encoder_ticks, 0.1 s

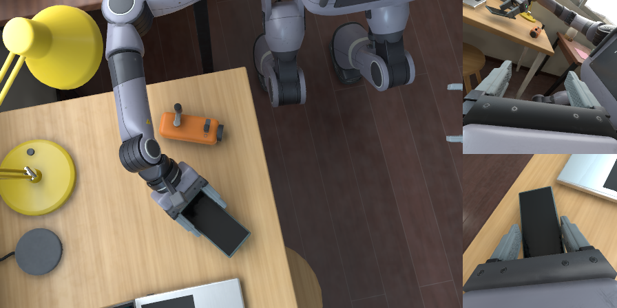R joints 62 80 -60 81 -61 54 -48, 530 -466 53, 60 46 -66, 60 -80 -1, 69. L joints 46 33 -34 94 124 -76 136, 429 69 119, -23 -96 -17, -94 18 28, 94. Torso joints 170. Camera 628 -432 1105, -20 4 -98, 19 98 0
2753,2955,1362,2969,1359,2665,1501,69,2570,2418,1666,3112,3459,1178,3592,94,170

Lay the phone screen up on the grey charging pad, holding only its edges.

2761,2955,1369,2959,1361,2681,1498,59,2569,2418,1666,3113,3459,1178,3591,94,170
